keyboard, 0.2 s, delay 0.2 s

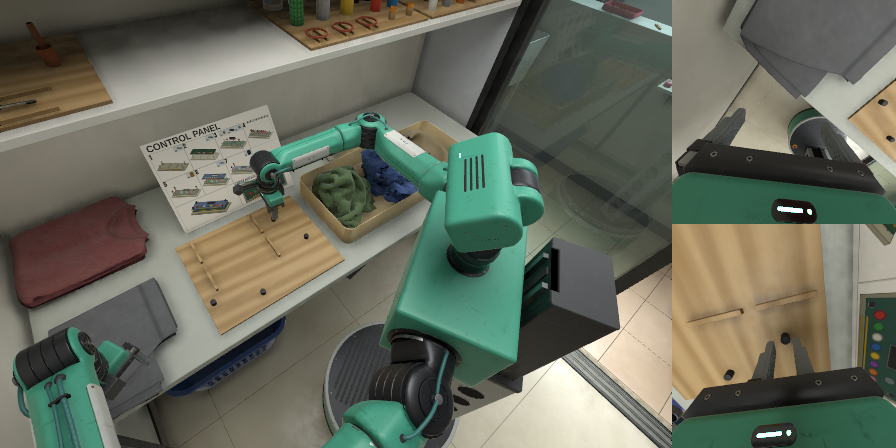R -161 852 709, 1 100 0, -55 1 84, 25. L -379 732 139, -1 100 0, 41 0 91, 110. Base. Camera 1752, 5 78 62, 100 -6 0

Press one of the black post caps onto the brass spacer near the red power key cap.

R> f3
